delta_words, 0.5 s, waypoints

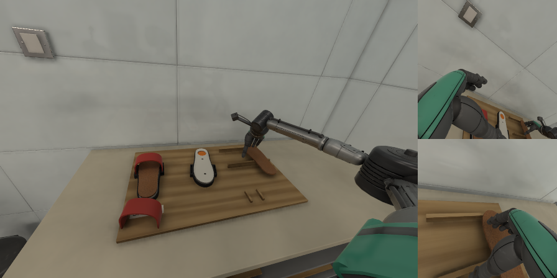R 213 390 618, -11 99 4, 38 0 92, 96, tips 15 -8 124, 21 102 125, 4 102 126, -13 103 121, -28 99 105. L -384 82 244, 85 23 48, 50 -3 -87, 96, tips 15 12 123, 21 -106 124, 4 -106 125, -13 -107 122, -28 -104 102. Head -31 21. Camera 1276, 5 49 87, 100 -9 0

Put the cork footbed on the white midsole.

R right 45 away 23 cw 34t500500500i500501500m500500500r500499500l499503498 L right 0
